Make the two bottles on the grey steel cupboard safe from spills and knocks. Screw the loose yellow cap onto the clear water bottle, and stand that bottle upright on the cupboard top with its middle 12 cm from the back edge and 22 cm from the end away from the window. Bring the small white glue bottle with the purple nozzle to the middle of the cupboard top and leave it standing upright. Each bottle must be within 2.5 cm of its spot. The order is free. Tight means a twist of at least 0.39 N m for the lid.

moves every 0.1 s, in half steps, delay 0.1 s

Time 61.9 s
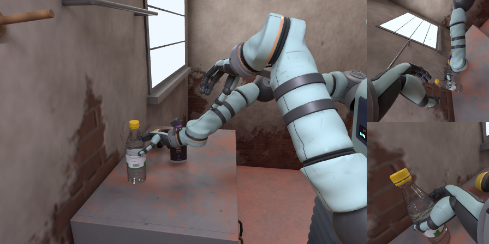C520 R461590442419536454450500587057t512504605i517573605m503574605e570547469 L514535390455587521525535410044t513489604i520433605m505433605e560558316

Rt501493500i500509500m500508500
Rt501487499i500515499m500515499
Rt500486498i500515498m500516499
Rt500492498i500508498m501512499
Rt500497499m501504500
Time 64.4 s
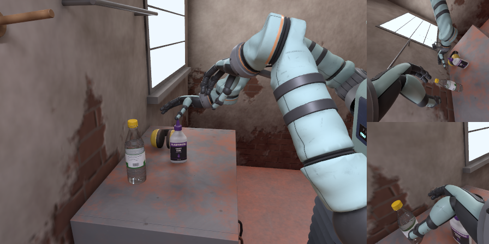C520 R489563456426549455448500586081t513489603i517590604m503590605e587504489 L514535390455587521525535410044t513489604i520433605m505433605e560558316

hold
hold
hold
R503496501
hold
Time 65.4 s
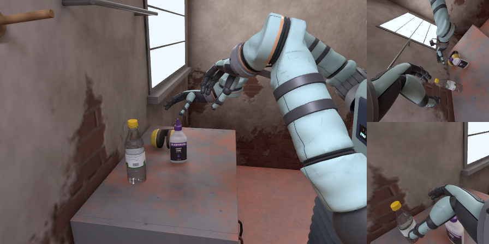C520 R491562456427551455448500585081t513489603i517590604m503590605e588502489 L514535390455587521525535410044t513489604i520433605m505433605e560558316

R503496501
hold
hold
hold
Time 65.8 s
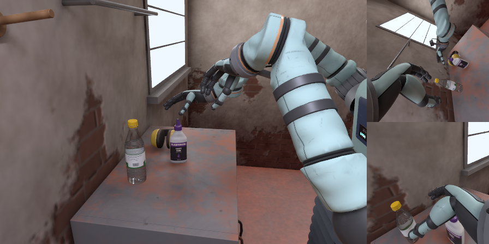C520 R491561456427551455448500585081t513489603i517590604m503590605e588502489 L514535390455587521525535410044t513489604i520433605m505433605e560558316

hold
hold
hold
hold
hold
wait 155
done
